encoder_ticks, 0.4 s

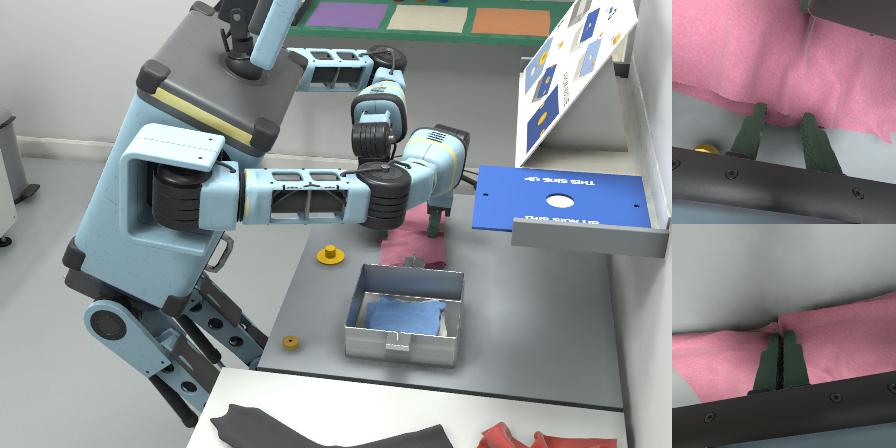R joints 109 -14 -96 59 -89 85 71, 462 145 14, -12 0 -99, 5 -100 0, 3. L joints 104 41 -94 135 66 -89 98, 358 143 21, 12 1 -99, 6 -100 0, 36. Torso joints 385. Base. Camera 498 -1455 1041, -13 84 -53, 99 13 -2
3292,1884,961,2723,1033,3012,2856,3,3230,2517,979,3583,2798,1033,3161,36,385,0,0,2048

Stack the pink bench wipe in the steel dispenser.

3289,1883,959,2720,1031,3010,2854,5,3224,2519,974,3580,2789,1037,3158,36,385,0,0,2048
